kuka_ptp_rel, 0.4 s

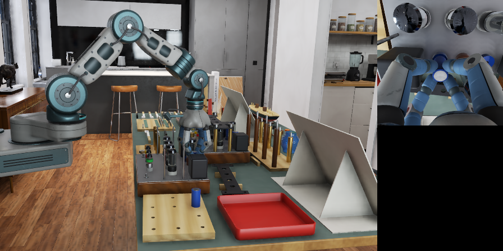R joints 64 -56 35 96 0 49 -33, 548 -211 118, 1 0 -100, 91 42 1, 19, tips 0 -18 156, 19 0 156, 0 20 156, -19 0 157. Torso joints 593. Base. Camera -113 -1197 470, 53 82 -21, 84 -54 2

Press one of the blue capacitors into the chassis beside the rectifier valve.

PTP_REL {A1 -0.19, A2 0.19, A3 1.03, A4 0.14, A5 -0.01, A6 -1.10, A7 0.00}
GRIP(4.6)
SET_thumb({thumb_x 0.0, thumb_y -0.5, thumb_z -0.2})
